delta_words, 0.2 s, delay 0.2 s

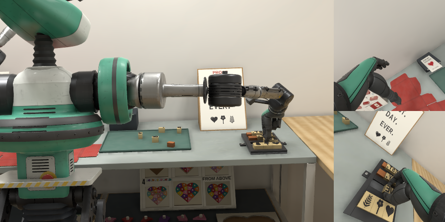R 352 518 1579, -5 100 3, 0 -3 100, 10, tips 15 30 124, 15 66 126, 7 45 63, -10 42 56, -22 41 51. L -406 150 1786, 0 100 0, -1 0 -100, 96, tips 15 12 123, 21 -106 124, 4 -106 125, -13 -107 122, -28 -104 102. Base. Camera 551, -1 25 97, 100 4 0

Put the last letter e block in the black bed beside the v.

R down 1 open 4t500497500i500503500r500500500l500500500 L right 0 B500500500
